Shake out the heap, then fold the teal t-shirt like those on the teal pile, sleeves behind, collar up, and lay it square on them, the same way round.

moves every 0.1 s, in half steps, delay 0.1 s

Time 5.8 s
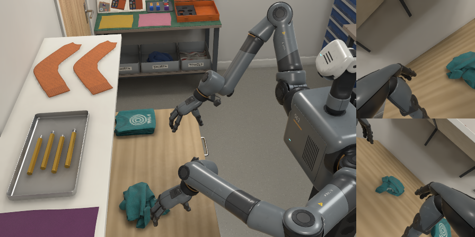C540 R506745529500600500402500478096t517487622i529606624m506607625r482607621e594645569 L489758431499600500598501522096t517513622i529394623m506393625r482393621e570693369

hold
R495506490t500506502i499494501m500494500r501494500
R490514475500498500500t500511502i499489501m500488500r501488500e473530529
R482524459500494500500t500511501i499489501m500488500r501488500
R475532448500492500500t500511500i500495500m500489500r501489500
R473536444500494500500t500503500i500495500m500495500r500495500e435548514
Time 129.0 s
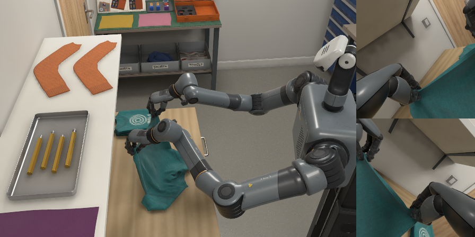C540 R470754561473596500404473502000t515539623i524551625m506552626r487547621e588750570 L452754505474596509590528468000t515463624i524446626m506446626r487452621e535722415

R479500459500492500500 L492500454499492498500e504494470 B500500485
R482498462500494500500 L494500457500494500500 B500500486
R484500465500494500500 L494500459500494500500 B500500488
R485498467500494500500 L495500465500494500500 B500500489
R487498471500496500500 L495498470500496500500 B500500491
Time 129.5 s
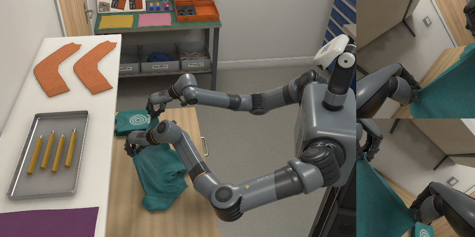C540 R469754559473596500404473501000t515539623i524551625m506552626r487547621e588749569 L452754503474596509591527469000t515463624i524446626m506446626r487452621e533722413

R487500475500496500500 L496498472500496500500 B500500493
R489500479 L497500476500496500500 B500500495
R492500481500496500500 L497500481 B500500496
R494500487 L497498485500498500500
R501498497 L501500497
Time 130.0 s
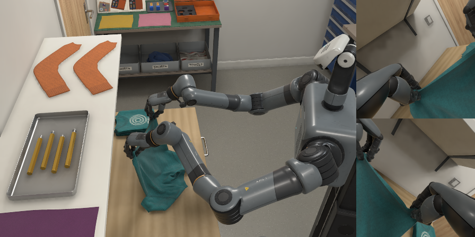C540 R468754557473596500404473500000t515539623i524551625m506552626r487547621e587748568 L452754501474596509591527470000t515463624i524446626m506446626r487452621e532722410

R506498501 L506500501 B501500500
R506500498 L508500497 B503500500
R508500494 L510500493 B505500500
R511500495 L510500493 B507500501
R514500496 L513500494 B508500501
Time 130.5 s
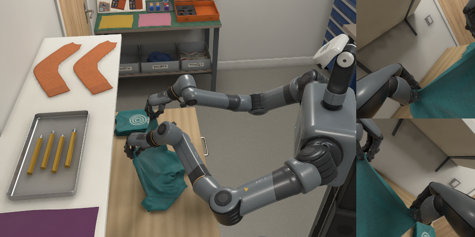C540 R468754556473596500404473500000t515539623i524551625m506552626r487547621e587748568 L452754501474596509591528470000t515463624i524446626m506446626r487452621e532722409

R516500495 L517500493 B509500501
R520500494 L523500495e503496483 B511500500
R526500495 L523498495 B512500500
R524500493 L524500493 B513500500
R526500492 L526502492 B514500500
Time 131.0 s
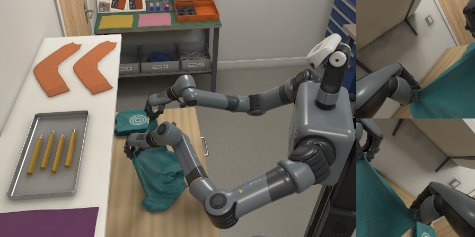C540 R468754556473596500404473500000t515539623i524551625m506552626r487547621e585751570 L452754500474596509591528471000t515463624i524446626m506446626r487452621e528722407

R528500491 L528500491 B515500500
R529500490 L528498491 B515500499
R531500492e525510510 L531500492 B515500499
R532500491 L532500491 B516500500
R532500491 L532498491 B517500500
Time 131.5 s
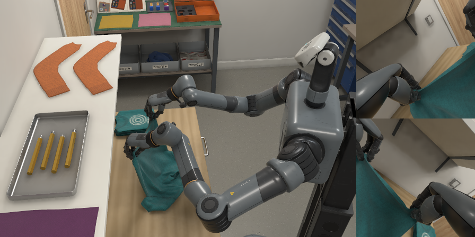C540 R468754556473596500404473500000t515539623i524551625m506552626r487547621e583754574 L452754500474596509591528470000t515463624i524446626m506446626r487452621e522723405

R531500492 L531500492 B516500500
R529500493 L529500490 B516500500
R531500492 L529500490 B516500500
R529498490 L531500492e506496484 B515500500
R528500491 L529500493e506496487 B514500500
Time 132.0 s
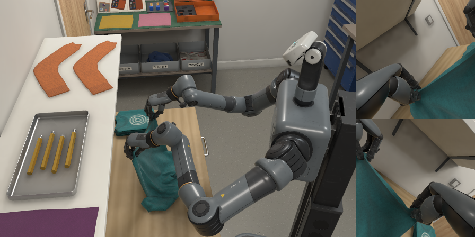C540 R467754556473596500404473500000t515539623i524551625m506552626r487547621e581758577 L452754500474596509591528470000t515463624i524446626m506446626r487452621e515724402

R526500492 L526498492e507498488 B514500500
R524500493 L524498493e507500488 B513500500
R523500495 L522500493e505500489 B511500500
R520500494 L519500492 B510500499
R518498495 L518498495 B509500499
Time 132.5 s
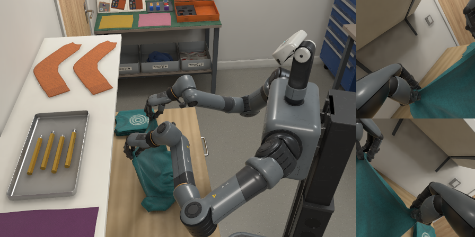C540 R467754556473596500404473500000t515539623i524551625m506552626r487547621e579759579 L452755500474596509591528470000t515463624i524446626m506446626r487452621e511724401

R516498495 L515498497 B508500500
R512500497 L512500497 B506500500
R508500497 L508500497 B504500500
R506498498 L506500498 B503500500
hold
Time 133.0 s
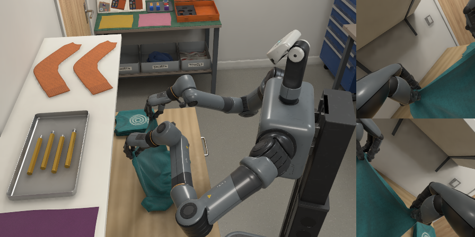C540 R467754556473596500404473500000t515539623i524551625m506552626r487547621e578760580 L451754501474596509591528470000t515463624i524446626m506446626r487452621e508724400

hold
hold
hold
E501500
E513504
E537512
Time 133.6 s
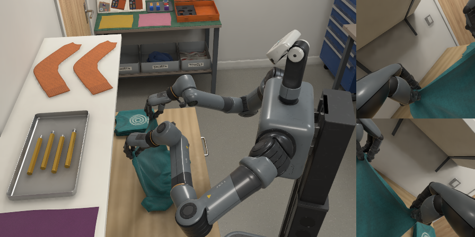C540 R467754556473596500404473500000t515539623i524551625m506552626r487547621e578760580 L451754501474596509591527470000t515463624i524446626m506446626r487452621e507724400

E560520
E568523
E553518
hold
hold
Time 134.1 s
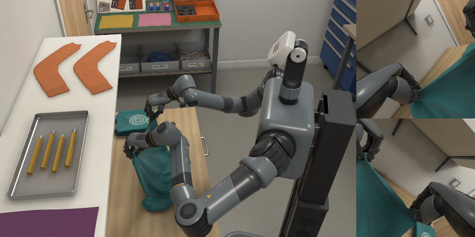C540 R467754556473596500404473500000t515539623i524551625m506552626r487547621e578760580 L451754501474596509591527470000t515463624i524446626m506446626r487452621e507724400

hold
hold
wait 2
R492506502501502502500 L492506502
R485516504 L485516504501500502500
R475526507501504502500 L473526508501500504500
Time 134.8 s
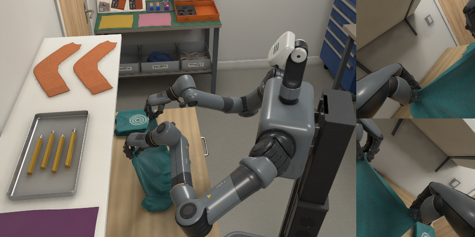C540 R467755557472596501404472500000t515539623i524551625m506552626r487547621e578760580 L451755501474596509591528470000t515463624i524447626m506446626r487452621e507725401

R465532510499506504500 L465532510
R463534510499508504500 L463534510501500504500
R463534510501508504500 L463534510
R463534510502508506500 L465534510501500504500
R465534510502508506500 L465532510502500506500
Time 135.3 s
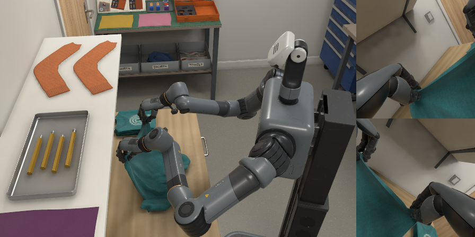C540 R458763559470595502405470506000t515539623i524551625m506552626r487547621e575761577 L442764503471595509591530470000t515463624i524447626m506446626r487452621e507729405

R465536510501506504500 L463534510
R465534510499506504500 L465534510503500503500e495508520
R471526508499506504500 L471526508
R481518505 L481518505501500504500
R490510503501502502500 L492510502
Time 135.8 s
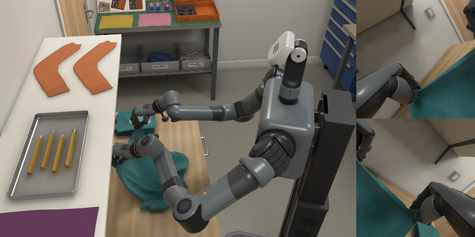C540 R448772562467594504407466512000t515539623i524551625m506552626r487547621e572762573 L432772506468594510590533471000t515463624i524447626m506446626r487452621e506732410

hold
hold
hold
hold
hold
R502500499
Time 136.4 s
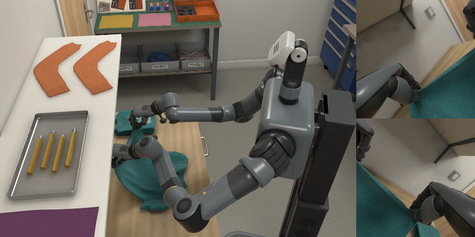C540 R446773562466594505407466513000t515539623i524551625m506552626r487547621e571762572 L431774506467594511589534471000t515463624i524447626m506446626r487452621e506733411

R506500498 L504498499 B502500500
R510500497 L510498497 B505500500
R512500499 L512500497 B507500500
R515502496 L515502496 B509500500
R519500495 L519500495 B511500500
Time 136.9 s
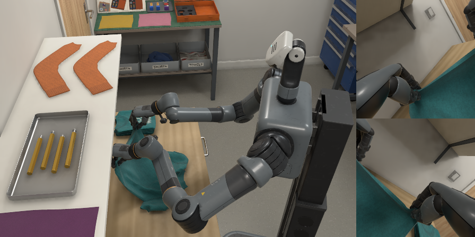C540 R447773562466594505407466513000t515539623i524551625m506552626r487547621e571763572 L431773506467594511589534471000t515463624i524447626m506446626r487452621e505733411

R523500493 L523500493 B512500500
R525498493 L525500493 B513500499
R527500492 L527500492 B515500499
R529500492 L529500492 B515500500
R527500492 L527500492 B515500500
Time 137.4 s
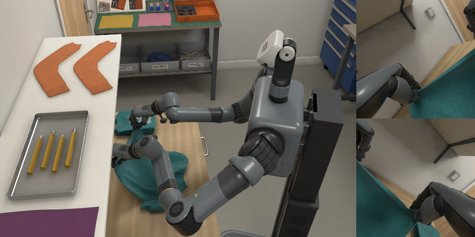C540 R447773562466594505407465513000t515539623i524551625m506552626r487547621e570765574 L431773507467594511589535471000t515463624i524447626m506446626r487452621e500734409

R529500492 L529498492 B515500500
R529500492 L529500492e506496486 B515500500
R525500493 L525500493 B514500500
R523500493 L523500493 B513500500
R521500494 L521500494 B511500499
